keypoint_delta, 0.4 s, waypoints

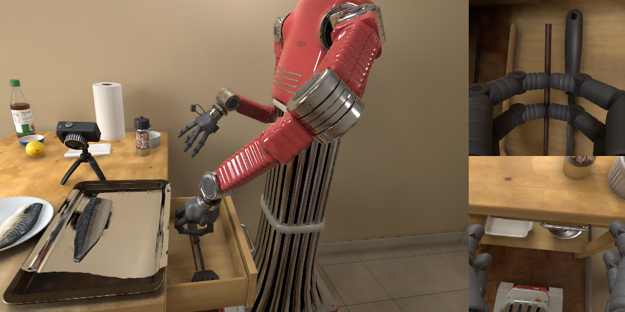R -158 411 1048, -64 74 -20, -31 -1 95, 126, tips 18 -74 147, 18 74 147, -18 74 147, -18 -74 147. L -97 549 713, -36 86 35, 92 28 27, 0, tips 18 8 130, 18 -5 130, -18 -8 131, -18 9 131. Camera 610, 3 39 92, 100 -7 0

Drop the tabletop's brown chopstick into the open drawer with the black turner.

R500500500t500500500i500500500m500500500r500501500 L492513496506501500497498501t500498500i500502499m500504498r500496498
